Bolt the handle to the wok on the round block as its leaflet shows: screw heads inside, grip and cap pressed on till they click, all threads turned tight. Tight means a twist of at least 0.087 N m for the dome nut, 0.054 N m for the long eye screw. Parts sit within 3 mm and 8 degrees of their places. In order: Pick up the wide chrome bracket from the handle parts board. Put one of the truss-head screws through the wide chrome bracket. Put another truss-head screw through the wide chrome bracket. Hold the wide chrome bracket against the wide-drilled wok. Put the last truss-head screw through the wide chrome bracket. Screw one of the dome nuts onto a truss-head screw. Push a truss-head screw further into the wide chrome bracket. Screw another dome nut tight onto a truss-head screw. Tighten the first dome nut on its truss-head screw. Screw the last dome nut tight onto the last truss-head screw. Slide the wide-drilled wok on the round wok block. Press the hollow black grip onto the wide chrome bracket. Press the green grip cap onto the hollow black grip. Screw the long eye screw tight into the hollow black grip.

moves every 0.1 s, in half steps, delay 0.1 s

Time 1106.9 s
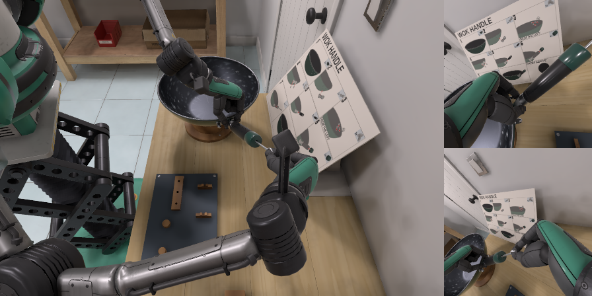C552 R524601325466549580594519528000t513542624i517548625m506544567r490540560l479540554e437598269 L506626369508598482408501461000t516464623i517445625m507455563r489457556l478458551e438548438

R492510520
R492512520t506518493m500501498r500501498l500501499
R492510520
R492508515
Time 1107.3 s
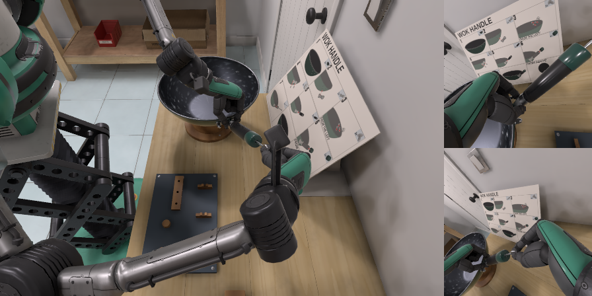C552 R522603330466549580594519528000t513542624i517548625m506544564r490541557l479540552e436601270 L506626369508598482408501461000t516464623i517445625m507455563r489457556l478458551e438548438

R494506510m500501499r499502499l500501499
R496502506
hold
hold
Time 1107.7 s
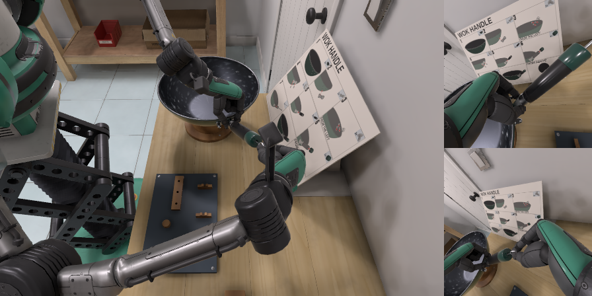C552 R521605332466549580594519528000t513542624i517548625m506545563r490543556l478541551e435601270 L506626369509598482408501461000t516464623i517445625m507455563r489457556l478458551e438548438

R500498500t507518493
hold
R499500503
R498502505
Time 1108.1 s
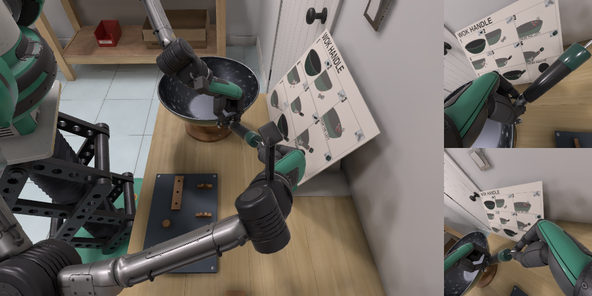C552 R521605332466549580594519528000t514541624i517548625m506546563r490543556l478542551e435601270 L506626369509598482408501461000t516464623i517445625m507455563r489457556l478458551e438548438

R496504506
R495502507
R495502507
R497502508
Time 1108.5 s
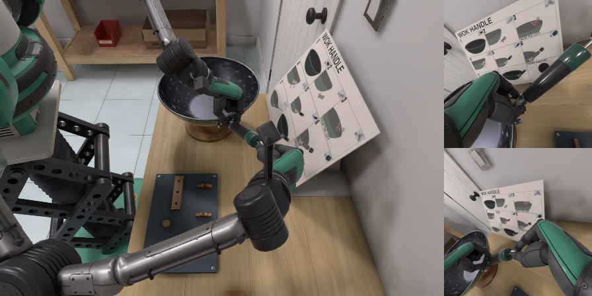C552 R521605333466549580594519528000t514541624i517548625m506546563r490543556l478542551e435602270 L506626369508598482408501461000t516464623i517445625m507455563r489457556l478458551e438548438

R497504508
R497504508501500502500t508519493i503485493
R496504506
R496502506
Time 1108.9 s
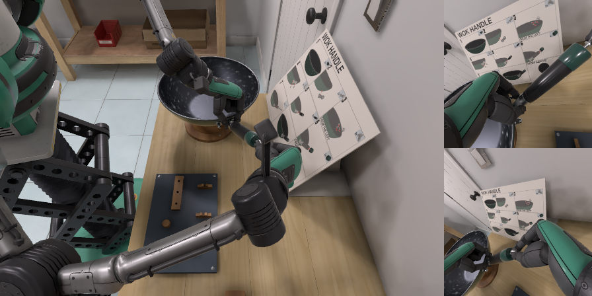C552 R520606335466548581594519528000t514542624i517548625m506546563r490543556l478542551e434602270 L506626369509598482408501461000t516464623i517445625m507455563r489457556l478458551e438548438

R496502506
R495504509t507518493i503483493
R498498501 L498498501500500500500
hold
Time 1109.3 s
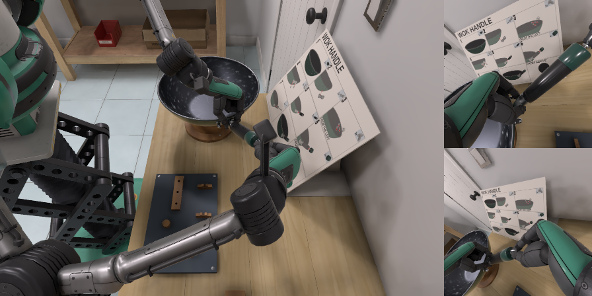C552 R520606335466548581594519528000t514542624i517549625m506546563r490543556l478542551e434603270 L506626368508598482408501461000t516464623i517445625m507455563r489457556l478458551e438548438

L501498502
hold
hold
hold
R499498503487518528500
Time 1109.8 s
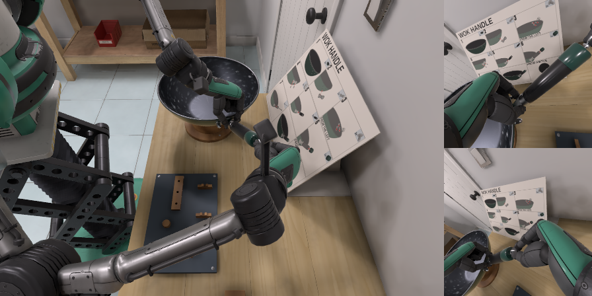C552 R520606335466548581594519528000t514542624i518548625m506546563r490543556l478542551e434603270 L506626369509598482408501461000t516464623i517445625m507455563r489457556l478458551e438548437

R499498503477534558500t508521491i503481491
R499498503469542570500
R499498503468544573500
R499498503468544573500
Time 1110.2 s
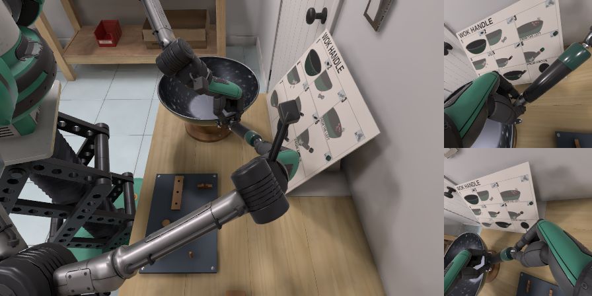C552 R520606335466548581583556502000t514542624i518548625m506546563r490543556l478542551e440593268 L506625369509598482408501461000t516464623i517445625m507455563r489457556l478458551e438548437

R499500503468544573500
R500500504468542573500
R500498504471540569500
R500496504480526545500e539478535
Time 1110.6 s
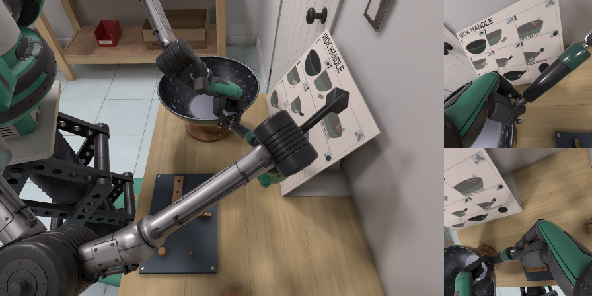C552 R520607335466548581546583470000t514542624i518548625m506546563r490543556l478542551e449589273 L506626369509598482408501461000t516464623i517445625m507455563r489457556l478458551e438548437

hold
hold
hold
Rt504511496i501490496
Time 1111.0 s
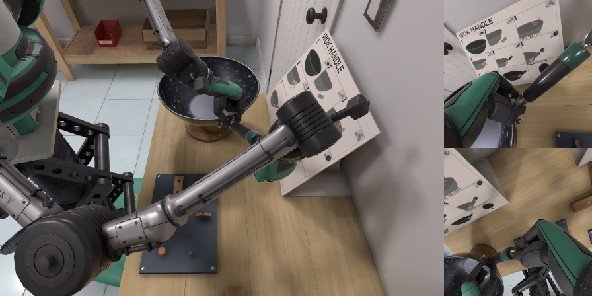C552 R520606335466549580525587458000t514542624i518548625m506546563r490543556l478542551e454586277 L506625369509598482408501461000t516464623i517445625m507455563r489457556l478458551e438548437

Rt500499500i500499500
Ri500501500
Rt501499500i500501501m500500501
Rt501493500i499508500m500499505r500499502l500499501
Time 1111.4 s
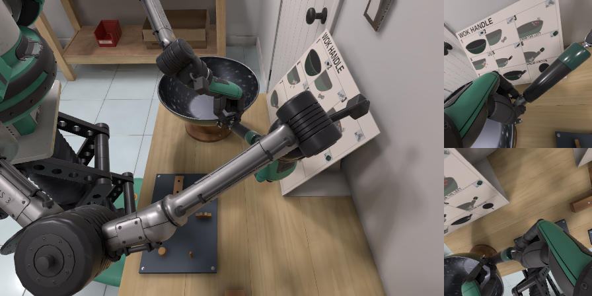C552 R520606335466549580525587458000t513540624i517550625m506546563r490543556l478542551e454586277 L506626369509598482408501461000t516464623i517445625m507455563r489457556l478458551e438548437

Rt502486500i498518501m500499506r500498506l501498505
Rt502481499i498523498m500500506r500498505l500498504 Lt505465481i506530484
R498500501t501489500i499516499m500500503r500499507
Rt500496500i500504499m500500502l501499503
